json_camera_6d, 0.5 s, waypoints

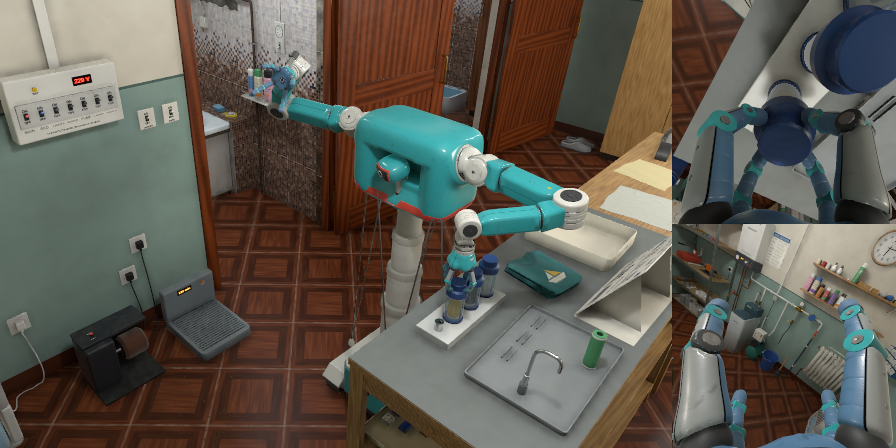R -203 -436 1766, -32 54 -77, -89 10 44, 126, tips 0 -73 123, 72 0 123, 0 72 123, -72 0 123. L 369 184 1667, -2 85 52, 78 -31 54, 49, tips 0 32 122, 31 0 122, 0 -30 122, -31 0 122. Base. Camera 1996, 2 -85 -52
{"right": {"position": [-0.203, -0.436, 1.766], "rotation": [-0.315, -0.833, -0.455, -0.892, 0.096, 0.442], "gripper": 0.126, "thumb": [0.000, -0.073, 0.123], "index": [0.072, 0.000, 0.123], "middle": [0.000, 0.072, 0.123], "ring": [-0.072, 0.000, 0.123]}, "left": {"position": [0.369, 0.184, 1.667], "rotation": [-0.625, -0.417, 0.660, 0.781, -0.311, 0.542], "gripper": 0.049, "thumb": [0.000, 0.032, 0.122], "index": [0.031, 0.000, 0.122], "middle": [0.000, -0.030, 0.122], "ring": [-0.031, 0.000, 0.122]}, "base": [0.000, 0.000, 0.000]}

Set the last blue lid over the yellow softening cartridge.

{"right": {"position": [-0.203, -0.436, 1.766], "rotation": [-0.314, -0.833, -0.455, -0.892, 0.095, 0.442], "gripper": 0.126, "thumb": [0.000, -0.073, 0.123], "index": [0.072, 0.000, 0.123], "middle": [0.000, 0.072, 0.123], "ring": [-0.072, 0.000, 0.123]}, "left": {"position": [0.369, 0.183, 1.667], "rotation": [-0.968, 0.111, -0.225, -0.249, -0.512, 0.822], "gripper": 0.047, "thumb": [0.000, 0.030, 0.122], "index": [0.030, 0.000, 0.122], "middle": [0.000, -0.030, 0.122], "ring": [-0.031, 0.000, 0.123]}, "base": [0.000, 0.000, 0.000]}
